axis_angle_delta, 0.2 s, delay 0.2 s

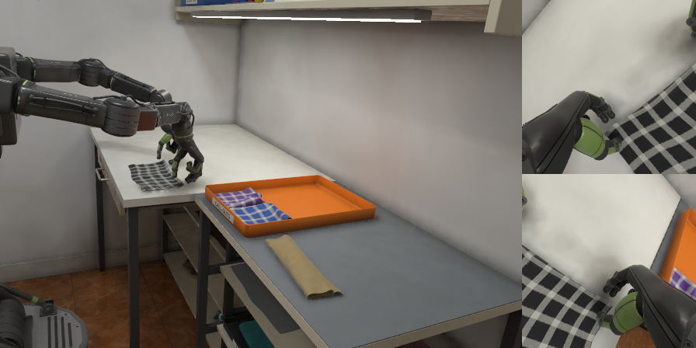R 575 -64 833, -39 -1 -92, 92 4 -39, 34, tips 15 22 124, 24 71 125, 6 71 125, -10 40 66, -22 39 59. L 573 169 829, -41 1 -91, -91 8 41, 34, tips 15 -22 125, 24 -71 125, 6 -71 125, -10 -40 66, -21 -39 60. Base. Camera 190 -1460 1318, 42 86 -30, 91 -41 7

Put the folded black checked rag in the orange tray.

right position: 0.7 0.0 0.7; rotation: -0.20 -0.97 -0.16 0.2; gripper: 3.4; thumb: 0.0 0.0 0.0; index: 0.0 0.0 0.0; middle: 0.0 0.0 0.0; ring: 0.0 0.0 0.0; little: 0.1 0.0 0.0
left position: 0.7 0.0 0.7; rotation: -0.43 -0.90 0.13 0.2; gripper: 3.4; thumb: 0.0 0.0 0.0; index: 0.0 0.0 0.1; middle: 0.0 -0.1 0.0; ring: 0.0 0.0 -0.1; little: -0.1 0.0 0.0
base: 0.0 0.0 0.0
